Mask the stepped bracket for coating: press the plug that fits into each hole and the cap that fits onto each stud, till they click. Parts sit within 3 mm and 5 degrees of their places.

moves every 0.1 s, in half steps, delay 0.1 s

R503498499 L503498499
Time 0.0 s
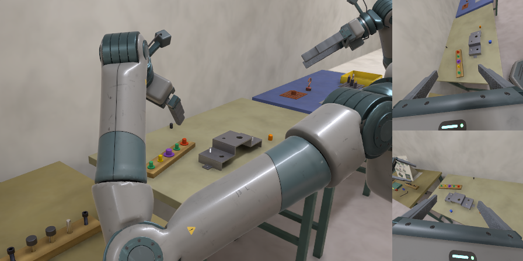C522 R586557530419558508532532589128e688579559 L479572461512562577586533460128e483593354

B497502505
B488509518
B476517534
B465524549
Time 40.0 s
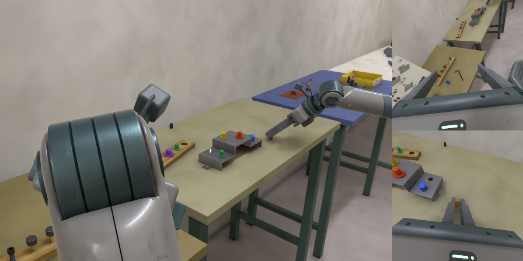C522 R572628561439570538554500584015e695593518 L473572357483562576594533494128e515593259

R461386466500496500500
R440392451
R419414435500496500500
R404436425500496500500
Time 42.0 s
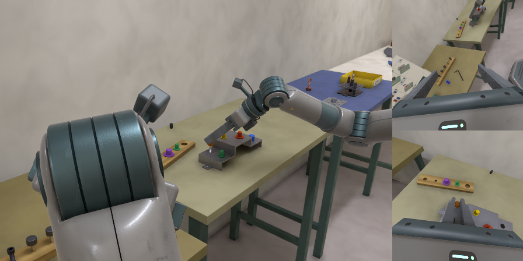C522 R514618518436570533546500589015e633604514 L473572357483562577594533494128e515593259

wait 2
R503498499
hold
R503500499
R502504501
R502512501
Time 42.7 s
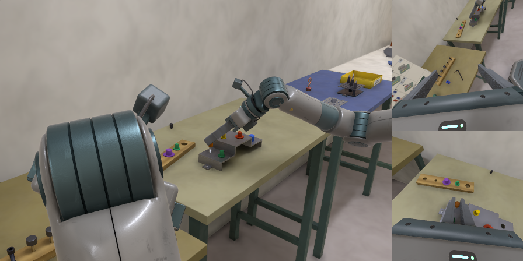C522 R514619518436570533546500589015e633605514 L473572357483562577594533494128e515593259

R502518501
R502522501
R502522501
R502522501
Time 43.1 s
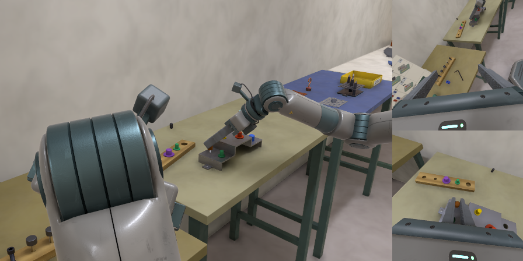C522 R514622518436570533546500589015e634606513 L473572357483562577594533494128e515593259

R503522499499500497500
R503524499
R503526499497500496500
R502528501
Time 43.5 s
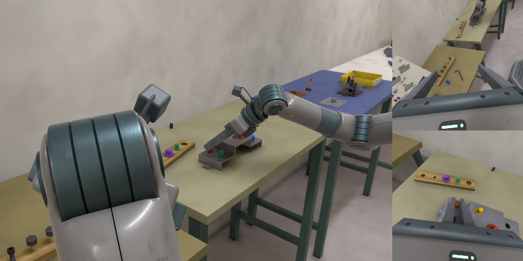C522 R514624518436570533546500589015e635607513 L473572357483562577594533494128e515593259

R502528501497500494500
hold
hold
hold
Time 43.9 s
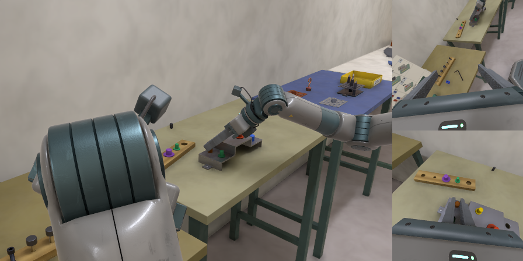C522 R514624518437570533546500589015e634607513 L473572357483562577594533494128e515593259

R503516499497500496500
R503506499498500499500
R503500499500500500500
R503494499
hold
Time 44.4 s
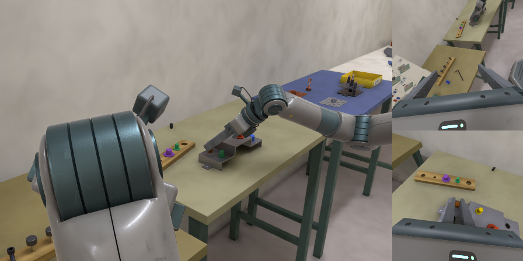C522 R514624518436570533546500589015e634607513 L473572357483562576594533494128e515593259

hold
hold
R503492499499500502510
R503492499499500502509
R503492499
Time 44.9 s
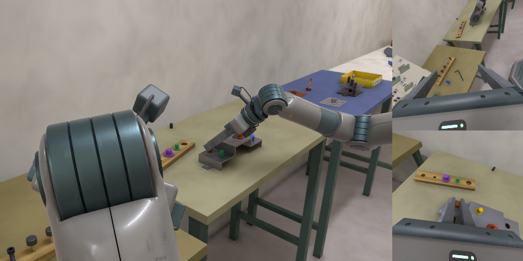C522 R514623518436570533546500589025e634607513 L473572357483562577594533494128e515593259

hold
hold
hold
hold
R503482499
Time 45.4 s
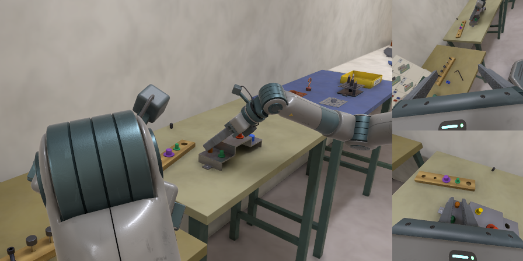C522 R514623518436570533546501589024e634607513 L473572357483562577594533494128e515593259

R496468503502498501500
R468458515501490503500
R434460531502480505509
R405472543503472508500
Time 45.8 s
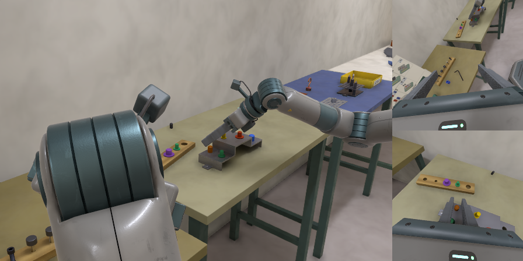C522 R511618519435569531543500590028e633605513 L473572357483562577594533494128e515593259

R395488547504466509500
R404504542504468509500
R421514536504474509500
R447522524503484506500
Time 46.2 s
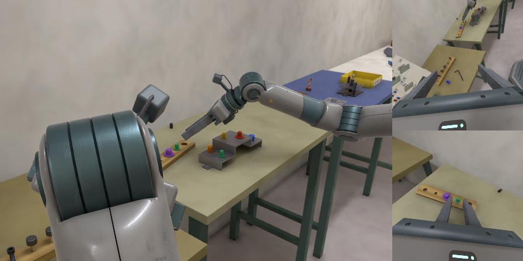C522 R493618527427566519525500597033e624599513 L473572357483562576594533494128e515593259

R470522514
R488516505501496503500
hold
hold
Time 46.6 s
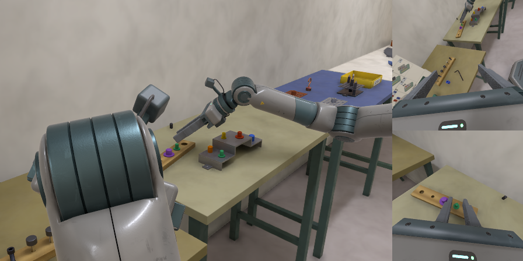C522 R489621528425564516521500598033e622600512 L473572357483562577594533494128e515593259

R502498501
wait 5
R502496501
hold
hold
hold
R497510501
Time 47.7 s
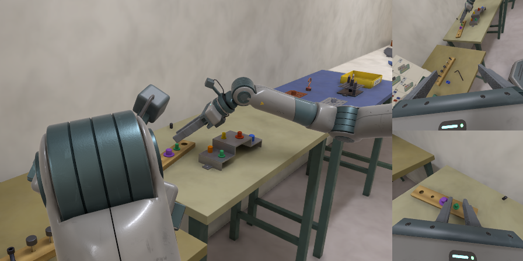C522 R489620529425564516521500598033e621600512 L473572357483562577594533494128e515593259

R492524503
R492534503
R492534503
R496524503
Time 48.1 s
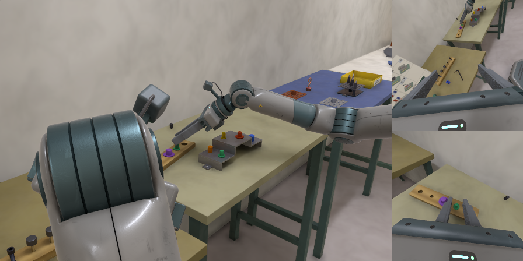C522 R487624529425564516521500598033e620601510 L473572357483562577594533494128e515593259

hold
hold
R504500500
R504500500500500500467
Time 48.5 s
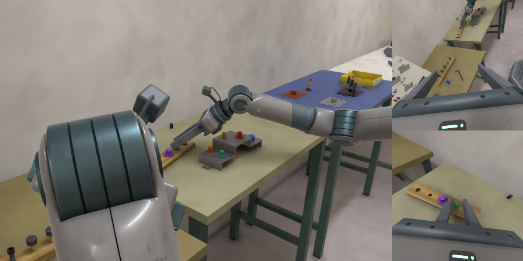C522 R487627529425564516521500598033e620602510 L473572357483562577594533494128e515593259

hold
hold
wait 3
R502486501
R503470499
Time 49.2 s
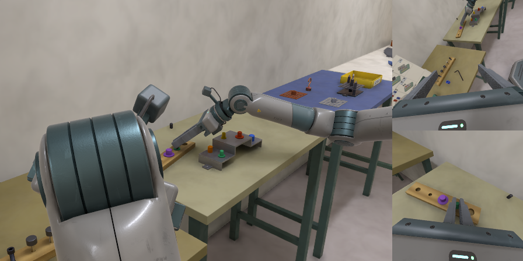C522 R487627529425564516521500598010e620602510 L473572357483562577594533494128e515593259

R508442502500502500500
R521420507500504500500
R548408516500506500500
R578412527500508500500
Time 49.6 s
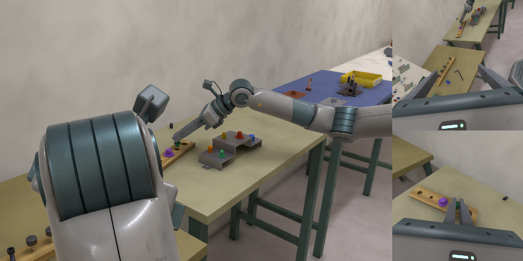C522 R489618530425564517523500597010e621597513 L473572357484562577594533494128e515593259

R605432536500508500500
R621450545499510502500
R629472547498510499500
R633486548498510499500
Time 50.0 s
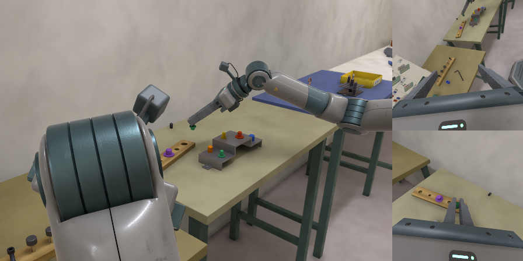C522 R505607536426564521528500596010e636595519 L473572357484562577594533494128e515593259

R634500547498510499500e622496525
R634508547500510500500e629496520
R630524545500510500500
R620536542500508500500
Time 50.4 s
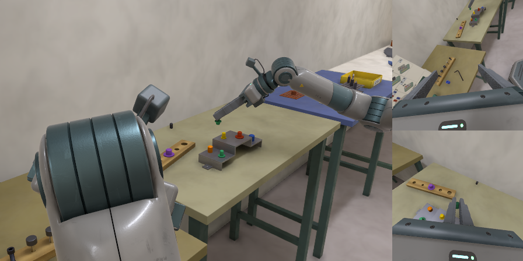C522 R527607543428564526533500594010e658595523 L473572357484562577594533494128e515593259

R593550534500508500500
R566558525500506500500
R537554512
R518540505
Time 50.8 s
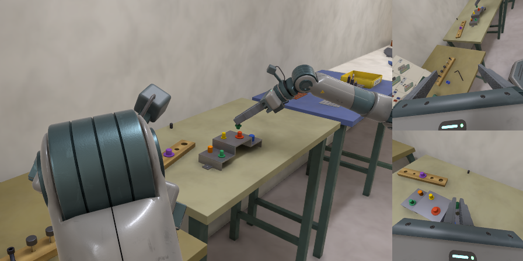C522 R541615549429564528537500593010e671597521 L473572357483562577594533494128e515593259

R508522502
R504510500
hold
hold
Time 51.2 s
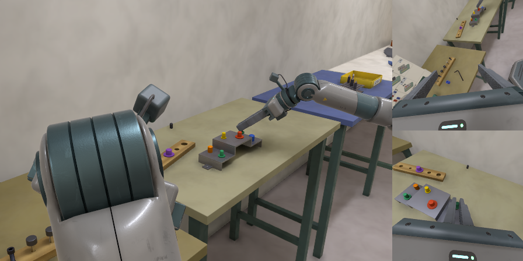C522 R543620549429564529538500593010e673598521 L473572357483562577594533494128e515593259

hold
R501500498
R501504498
R501512498
R502520501
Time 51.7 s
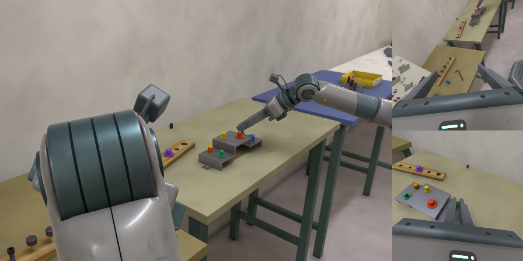C522 R543621549429564529538500593010e672599521 L473572357483562577594533494128e515593259

R502524501
R502526501499502497500
R503534499497502494500
R502538501
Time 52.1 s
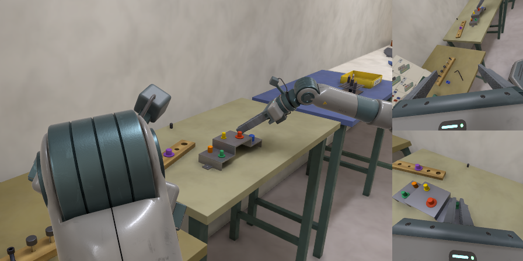C522 R543622549429564529538500592010e672600520 L473572357483562577594533494128e515593259

R502538501497500494500
hold
hold
R503528499497500494500
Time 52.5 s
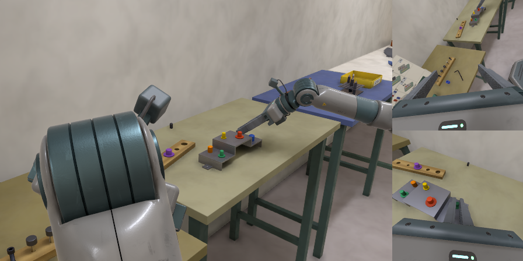C522 R543624549429564529538500592010e672600520 L473572357483562577594533494128e515593259

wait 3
R503516499497500496500
R503506499499500497500
R503498499500500500500
R503494499
hold
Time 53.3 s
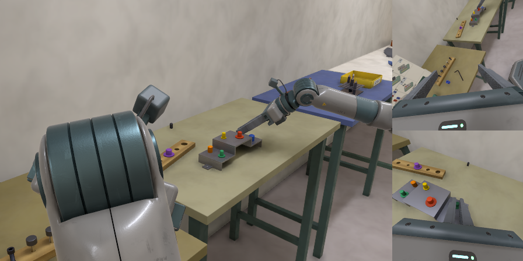C522 R543624549429564529538500592010e673600520 L473572357483562576594533494128e515593259

hold
hold
R503492499500500500510
hold
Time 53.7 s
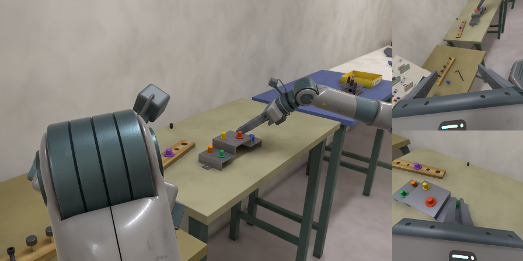C522 R543623549429564529538500592020e672600520 L473572357483562576594533494128e515593259

R503494499
hold
hold
hold
hold
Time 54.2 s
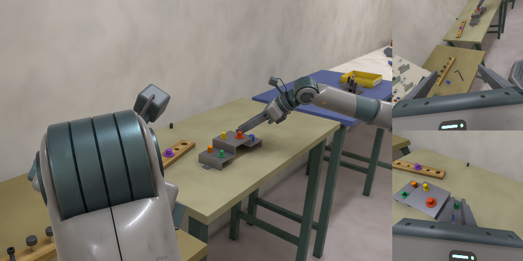C522 R543623549429565529538500592020e672600520 L473572357483562577594533494128e515593259

hold
R503486499
R504472497
R513444489
R523424478
R538410461
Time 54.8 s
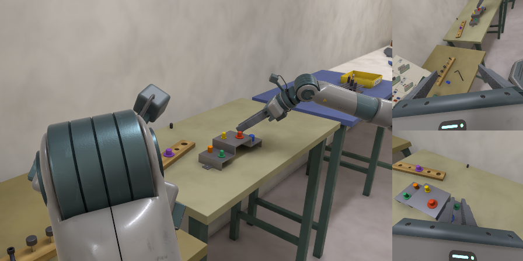C522 R543617548429565529538500592020e673597521 L473572357483562576594533494128e515593259

R550410447
R557414442e537454512
R556420444500500500540
R550432452500500500540
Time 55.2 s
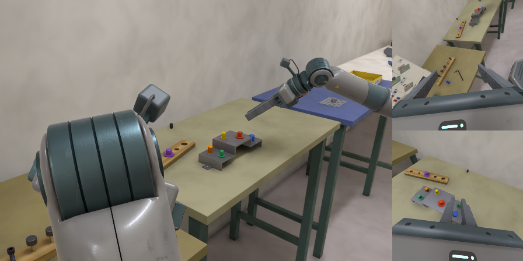C522 R551603540429564530538500592025e678590523 L473572357483562577594533494128e515593259

R540444458500498500536
R529460470
R520472479
R513484489
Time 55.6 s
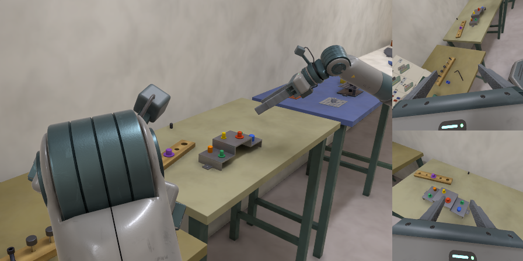C522 R557594534429564529538500593077e682586524 L473572357483562577594533494128e515593259

hold
hold
hold
hold
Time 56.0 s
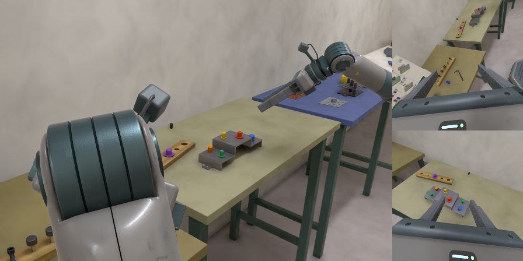C522 R558593533429564529538500593077e682585524 L473572357483562577594533494128e515593259

hold
hold
hold
hold
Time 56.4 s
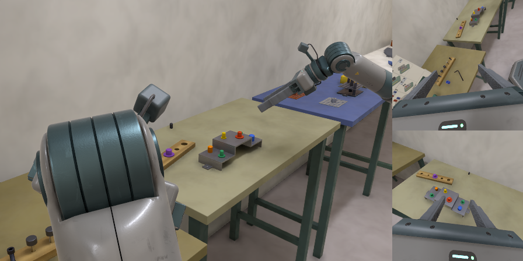C522 R558593533429564529538500593077e682585524 L473572357483562577594533494128e515593259

hold
hold
hold
hold
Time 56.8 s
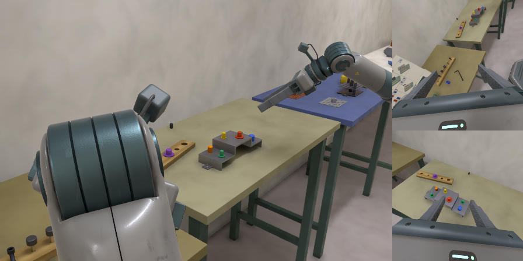C522 R558593533429564529538500593077e682585524 L473572357483562577594533494128e515593259

done
